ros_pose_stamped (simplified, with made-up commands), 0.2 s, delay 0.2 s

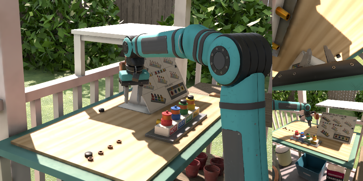R 758 -59 102, 15 -5 -99, 23 97 -1, 42. Base. Camera -385 609 517, 83 -49 -27, -51 -86 2
pose: {position: {x: 0.7582, y: -0.0589, z: 0.1022}, orientation: {x: 0.116, y: 0.990, z: -0.014, w: 0.077}}
gripper: {position: 0.0416}
base: {forward: 0.0000, left: 0.0000, turn_left: 0.000}

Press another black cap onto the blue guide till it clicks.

pose: {position: {x: 0.8591, y: -0.0123, z: 0.0838}, orientation: {x: 0.271, y: 0.956, z: -0.034, w: 0.111}}
base: {forward: 0.0000, left: 0.0001, turn_left: 0.000}
